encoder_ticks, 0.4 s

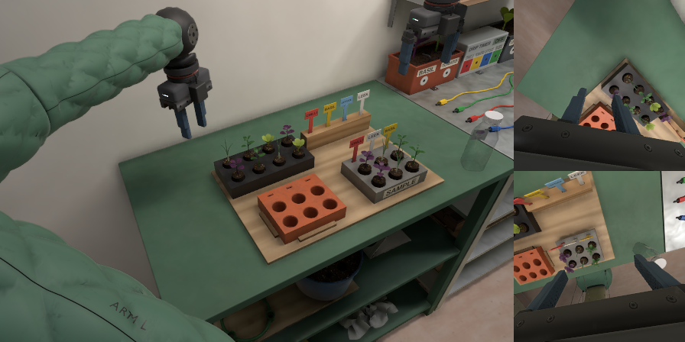R joints 120 51 -98 108 -68 98 -122, 700 -239 298, 0 0 -100, 0 -100 0, 110. L joints 129 45 -124 97 116 -84 77, 797 294 231, -1 0 -100, 58 -82 -1, 42. Torso joints 557. Camera 124 388 670, 71 -25 -66, -38 -92 -6
3410,2623,930,3275,1275,3165,656,110,3519,2560,639,3150,3368,1096,2928,42,557

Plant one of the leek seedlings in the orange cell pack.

3411,2623,930,3275,1276,3166,656,110,3445,2480,648,3102,3355,1160,3168,42,557
